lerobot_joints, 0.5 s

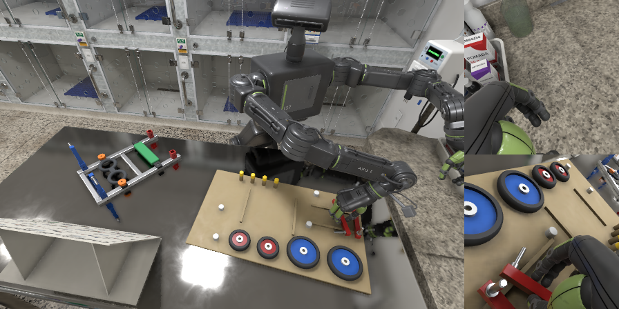R joints 88 -4 -102 52 86 -114 165, 518 -49 32, 1 2 -100, -34 -94 -2, 16, tips 16 32 123, 23 63 125, 6 63 124, -10 40 65, -21 39 59. L joints 90 52 -79 96 64 -90 110, 574 281 157, 18 -37 -91, -50 -84 24, 38, tips 15 -20 125, 23 -73 125, 7 -73 126, -10 -40 66, -21 -39 59. Torso joints 438. Base. Camera 767 -556 725, -67 28 -69, 38 93 1
{"right_j1.pos": 88.1, "right_j2.pos": -4.0, "right_j3.pos": -102.0, "right_j4.pos": 52.1, "right_j5.pos": 86.3, "right_j6.pos": -113.9, "right_j7.pos": 164.6, "right_grip.pos": 16, "right_thumb_x.pos": 15.8, "right_thumb_y.pos": 32.4, "right_thumb_z.pos": 122.9, "right_index_x.pos": 23.0, "right_index_y.pos": 63.0, "right_index_z.pos": 124.6, "right_middle_x.pos": 6.0, "right_middle_y.pos": 63.5, "right_middle_z.pos": 124.3, "right_ring_x.pos": -9.7, "right_ring_y.pos": 40.4, "right_ring_z.pos": 64.8, "right_little_x.pos": -21.4, "right_little_y.pos": 39.0, "right_little_z.pos": 58.6, "left_j1.pos": 90.1, "left_j2.pos": 51.8, "left_j3.pos": -79.0, "left_j4.pos": 96.2, "left_j5.pos": 63.6, "left_j6.pos": -90.0, "left_j7.pos": 110.0, "left_grip.pos": 39, "left_thumb_x.pos": 15.1, "left_thumb_y.pos": -20.4, "left_thumb_z.pos": 124.7, "left_index_x.pos": 23.4, "left_index_y.pos": -72.9, "left_index_z.pos": 125.2, "left_middle_x.pos": 6.7, "left_middle_y.pos": -73.0, "left_middle_z.pos": 125.7, "left_ring_x.pos": -9.9, "left_ring_y.pos": -40.1, "left_ring_z.pos": 65.6, "left_little_x.pos": -21.4, "left_little_y.pos": -39.0, "left_little_z.pos": 59.3, "t1.pos": 438.2, "forward.pos": 0.0, "left.pos": 0.0, "turn_left.pos": 0.0}

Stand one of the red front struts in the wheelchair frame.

{"right_j1.pos": 88.1, "right_j2.pos": -3.9, "right_j3.pos": -102.1, "right_j4.pos": 52.2, "right_j5.pos": 86.5, "right_j6.pos": -113.9, "right_j7.pos": 164.7, "right_grip.pos": 25, "right_thumb_x.pos": 15.4, "right_thumb_y.pos": 27.0, "right_thumb_z.pos": 124.1, "right_index_x.pos": 23.3, "right_index_y.pos": 66.1, "right_index_z.pos": 125.3, "right_middle_x.pos": 6.6, "right_middle_y.pos": 66.5, "right_middle_z.pos": 125.0, "right_ring_x.pos": -9.7, "right_ring_y.pos": 39.9, "right_ring_z.pos": 66.2, "right_little_x.pos": -21.3, "right_little_y.pos": 39.0, "right_little_z.pos": 60.1, "left_j1.pos": 90.2, "left_j2.pos": 51.7, "left_j3.pos": -78.9, "left_j4.pos": 96.2, "left_j5.pos": 63.7, "left_j6.pos": -90.2, "left_j7.pos": 109.9, "left_grip.pos": 39, "left_thumb_x.pos": 14.9, "left_thumb_y.pos": -19.9, "left_thumb_z.pos": 124.6, "left_index_x.pos": 23.4, "left_index_y.pos": -73.0, "left_index_z.pos": 125.2, "left_middle_x.pos": 6.7, "left_middle_y.pos": -73.1, "left_middle_z.pos": 125.7, "left_ring_x.pos": -9.9, "left_ring_y.pos": -40.2, "left_ring_z.pos": 65.8, "left_little_x.pos": -21.1, "left_little_y.pos": -38.8, "left_little_z.pos": 58.6, "t1.pos": 436.7, "forward.pos": 0.0, "left.pos": 0.0, "turn_left.pos": 0.0}
